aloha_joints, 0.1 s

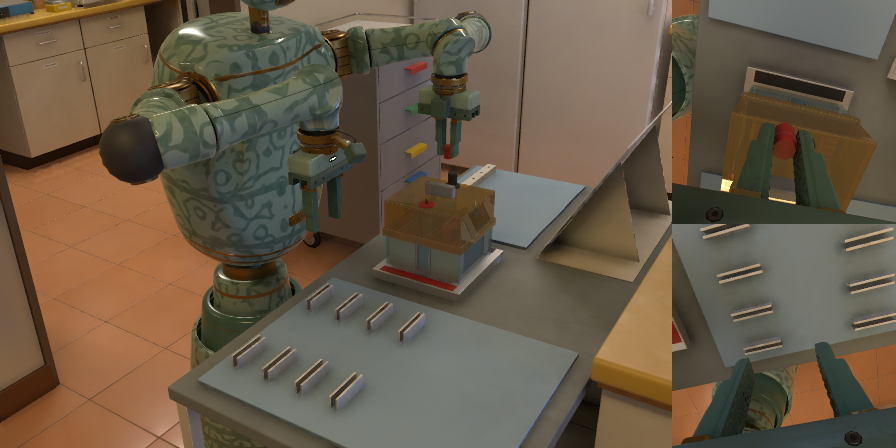R joints 114 57 -91 129 -116 115 35, 393 -225 219, 0 -1 -100, -2 -100 1, 51. L joints 108 40 -85 117 140 -119 28, 432 148 223, 0 1 -100, 100 -1 0, 17. Torso joints 261. Base. Camera 1043 -1094 725, -53 73 -43, 82 57 -5
[1.892, 0.695, -1.480, 2.039, 2.450, -2.085, 0.483, 0.15, 1.993, 0.996, -1.583, 2.246, -2.026, 2.010, 0.607, 0.46, 0.261, 0.000, 0.000, 0.000]

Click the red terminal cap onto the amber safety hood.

[1.920, 0.515, -1.470, 1.911, 2.473, -2.091, 0.543, 0.00, 1.994, 0.997, -1.582, 2.246, -2.025, 2.010, 0.606, 0.46, 0.261, 0.000, 0.000, 0.000]
